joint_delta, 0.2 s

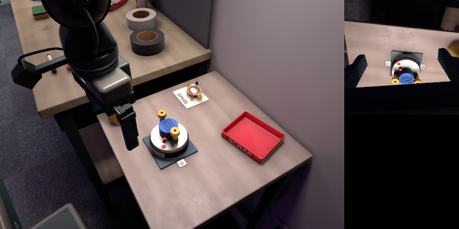R joints 16 4 0 126 0 50 -15, 402 -94 187, 0 0 -100, 0 100 0, 110. Torso joints 362. Base. Camera 301 -390 511, 43 54 -73, 76 -64 -2

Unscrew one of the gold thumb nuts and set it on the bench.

R501497499502501501498500 B514500514
